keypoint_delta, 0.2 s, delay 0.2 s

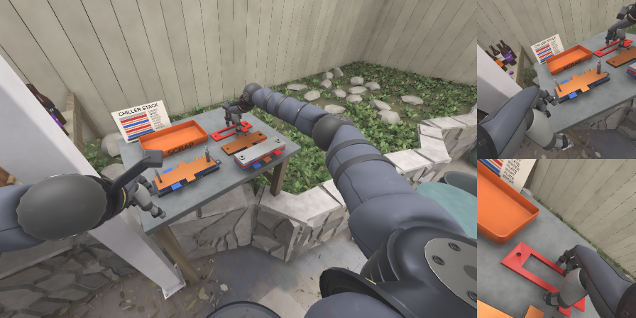R -27 451 685, -3 100 -1, -58 -1 81, 39, tips 15 9 124, 15 83 125, 6 44 74, -10 40 66, -22 39 60. L -199 359 237, 24 96 17, 57 0 -82, 45, tips 15 -6 124, 15 -88 125, 7 -43 75, -10 -40 66, -21 -40 59. Base. Camera 465, 0 69 73, 100 0 0

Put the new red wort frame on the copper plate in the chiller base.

R499498501490500515510500486t501511499i502489499m500500497r500500497l501501497 L500500500503500497497500504t500500500i500500500m500500500l500500500 B500500500
